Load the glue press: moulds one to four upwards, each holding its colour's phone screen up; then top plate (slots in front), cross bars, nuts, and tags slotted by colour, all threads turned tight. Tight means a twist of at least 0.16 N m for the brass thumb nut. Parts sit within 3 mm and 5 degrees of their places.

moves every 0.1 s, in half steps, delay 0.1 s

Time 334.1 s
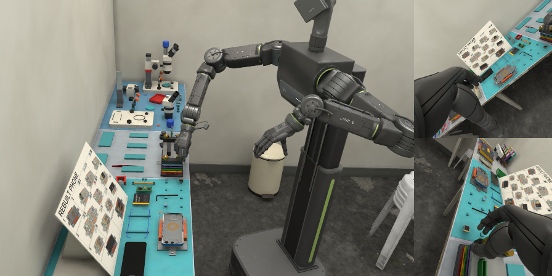C529 R489731613500600501469500405026t513520604i520559605m505560605r492534555l482533550e519641687 L562661514500600500600500509081t513510603i518411604m503410605r489410602l476412586e657630498

R433498550500492500500t499499500
R443500531500492500500m500494499
R463502482498494500500i498491499m500497500
R497500449498492500500i499491499m500499500
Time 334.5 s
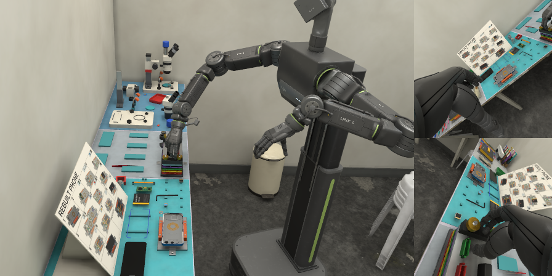C529 R479731618500600501473501404029t513520604i520562606m505559605r492534555l482533550e522646690 L562661514500600500600500509081t513510603i518411604m503410605r489410602l476412586e657630498

R534498451500492500500i500498500
R560498466e490478490
R570498466500494500500i500501500e487472489
R564500483500492500500t505503500e491476496
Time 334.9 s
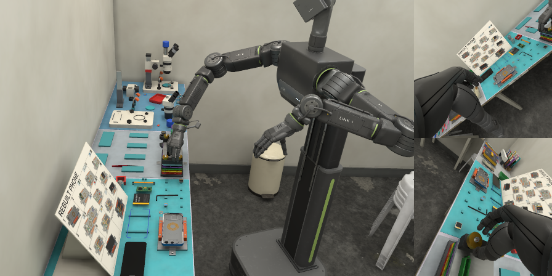C529 R483731610500600501477501403032t506514604i520558605m505559605r492534555l482533550e520646685 L562661514500600500600500509081t513510603i518411604m503410605r489410602l476412586e657630498

R546498522500492500500t509510500e505488530
R507498550500492500500t504508499e514504544
R465498545500492500500t501502500
R439500536500492498500t499500500
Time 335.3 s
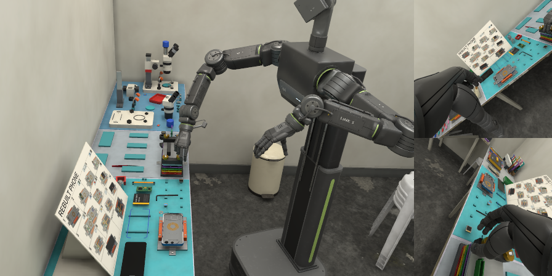C529 R490731612499600501482501402026t514520604i520559605m505559605r492534555l482533550e520643688 L562661514500600500600500509081t513510603i518411604m503410605r489410602l476412586e657630498

R427500541500494498500t499499500
R439502522500494500500
R466502477500494500500i498491499
R490500447498494500500i499491499
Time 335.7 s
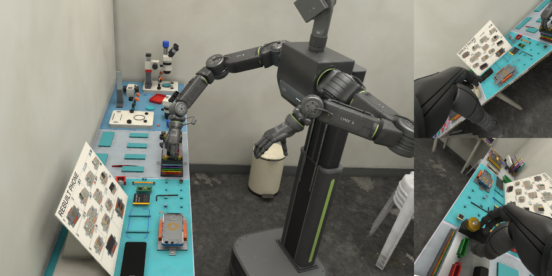C529 R478731617500600500487501401029t513520604i520562606m505559605r492534555l482533550e522649688 L562661514500600500600500509081t513510603i518411604m503410605r489410602l476412586e657630498

R502498454i500498500
R504498481500498502500
Ri500501500
Ri500501500
